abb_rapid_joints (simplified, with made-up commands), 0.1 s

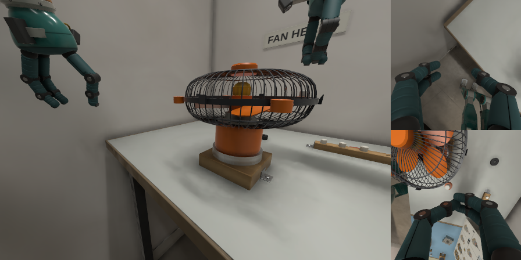R joints 127 56 -79 80 114 -101 68, 535 -134 230, -9 4 -99, 96 -25 -10, 0, tips 0 -1 138, 12 4 142, -12 4 142. L joints 107 111 -73 134 -86 81 -24, 405 359 150, 26 10 -96, 27 -96 -2, 58, tips 0 38 146, 12 -37 147, -12 -37 146. Torso joints 407. Base. Head 15 16. Camera 189 25 163, 93 25 -27, 26 -97 0
T_ROB_R: MoveAbsJ [126.8,56.5,-79.2,79.7,113.9,-100.5,67.9], v10, fine, tool0;
T_ROB_R: g_MoveTo 0.0;
T_ROB_R: Set_thumb [0.0,-0.5,137.9];
T_ROB_R: Set_index [11.5,3.7,141.9];
T_ROB_R: Set_middle [-11.5,4.3,141.6];
T_ROB_L: MoveAbsJ [107.3,110.5,-73.2,134.3,-86.3,80.6,-23.9], v10, fine, tool0;
T_ROB_L: g_MoveTo 58.4;
T_ROB_L: Set_thumb [0.0,38.5,145.6];
T_ROB_L: Set_index [11.5,-37.0,146.8];
T_ROB_L: Set_middle [-11.5,-37.0,146.3];
Set_torso [407.4];
Set_base [0.0,0.0,0.0];
Set_head [15.0,15.9];

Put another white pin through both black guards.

T_ROB_R: MoveAbsJ [124.4,62.9,-81.0,84.6,109.1,-95.5,64.8], v300, fine, tool0;
T_ROB_R: g_MoveTo 14.2;
T_ROB_R: Set_thumb [0.0,-16.5,145.1];
T_ROB_R: Set_index [11.5,15.3,146.9];
T_ROB_R: Set_middle [-11.5,14.8,146.5];
T_ROB_L: MoveAbsJ [107.0,110.2,-73.4,134.2,-86.6,80.5,-23.7], v20, fine, tool0;
T_ROB_L: g_MoveTo 58.6;
T_ROB_L: Set_thumb [0.0,38.5,145.7];
T_ROB_L: Set_index [11.5,-37.1,147.2];
T_ROB_L: Set_middle [-11.5,-37.3,146.3];
Set_torso [408.4];
Set_base [-0.2,-0.1,0.0];
